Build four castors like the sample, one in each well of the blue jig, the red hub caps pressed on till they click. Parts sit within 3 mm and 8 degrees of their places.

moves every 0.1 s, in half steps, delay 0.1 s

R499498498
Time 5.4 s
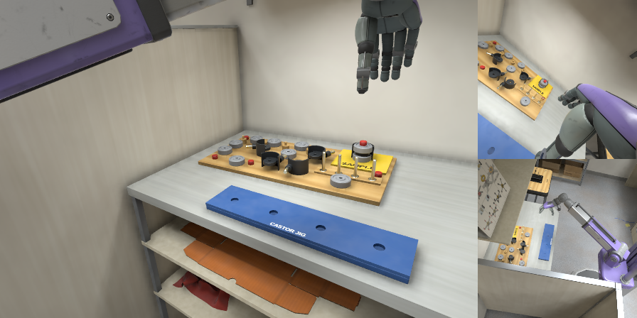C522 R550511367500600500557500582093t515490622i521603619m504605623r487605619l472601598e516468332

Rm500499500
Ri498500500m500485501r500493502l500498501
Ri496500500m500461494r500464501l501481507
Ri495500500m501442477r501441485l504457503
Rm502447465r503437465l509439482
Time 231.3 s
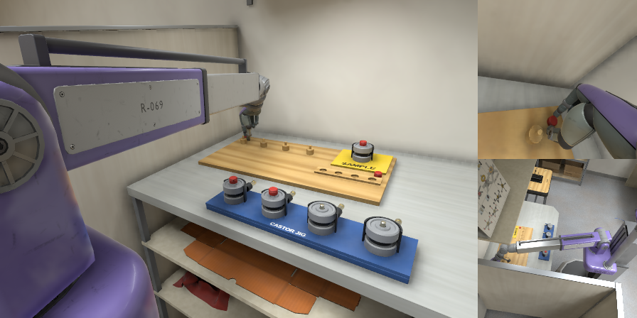C522 R500578507500600500476500597004t514530623i516562622m506536587r491531578l482532570e502525457

Rt500502499i499506501
Rt501506498i500502500m500500499r500500499
Rt501510497i500496499m500498496r500499496l501499497
Rt501510497l501499496
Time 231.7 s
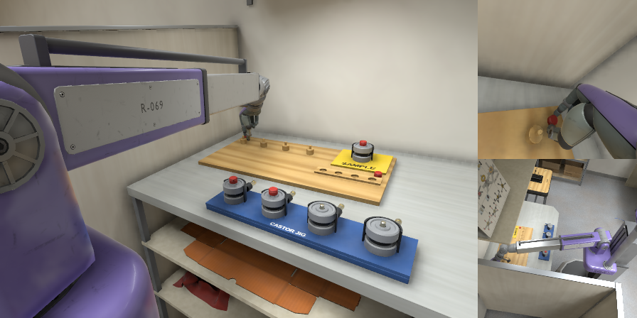C522 R500578507500600500476500597002t515533621i516564622m506536586r491531578l482532569e502525457

Rm500498496r500499496l502499496
Ri501495499m500498496r500499496l502500496
Rm500498496r500499496l501500496
Rm501499496r500499496l501499496
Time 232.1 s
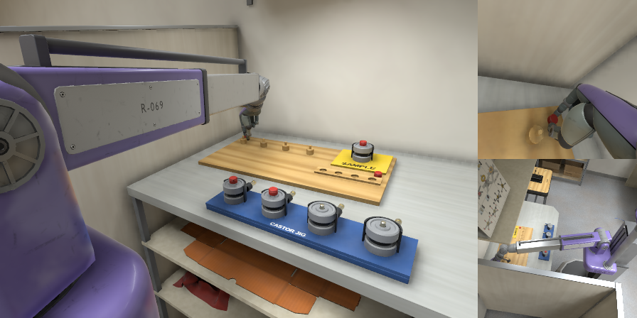C522 R500578507500600500476500597000t515534621i516564622m506534581r491530574l484531564e502525457

Rm501499496r500499496l500499496
Rm500499496r500499496l500500496
R499490498m500499496r500499496
R501476498m500499496r500499496l500500498
R504450484500498500500t500505499i500496499m500499496r500500496
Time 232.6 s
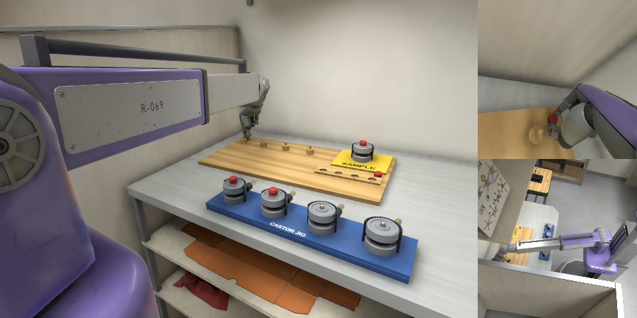C522 R500577507500600500476500597000t515535621i516564622m507532575r492529568l483531559e501523457

R509424463500494500500t500502500i500498500m500500498l501500501
R516418429500490500500t500501500m500501501r500501499l501500503
R525430400500486500500i500498500m500502503r500501501l500501504
R530454378500484500500t501502499i501497499r500501501l500500504
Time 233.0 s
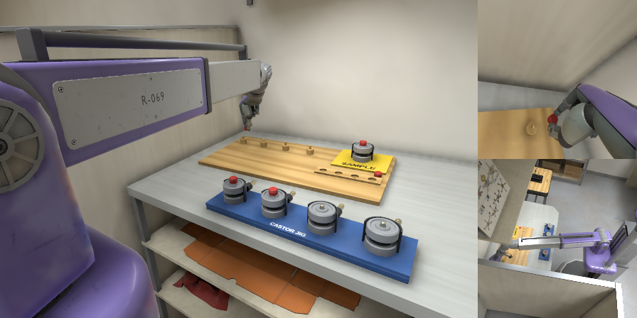C522 R502564498500600500472500596000t515534621i516565623m507532574r492529567l483531559e505511446

R531476369500482500500t501504499i501496499
R530492366500480500500t501505498i501495499r500500498l501500501
R532498365498480501500t500506498i500495499m500499498r500500497l501500500
R532500365498482501500t500507498i500494499m500499497r500500496l501500498
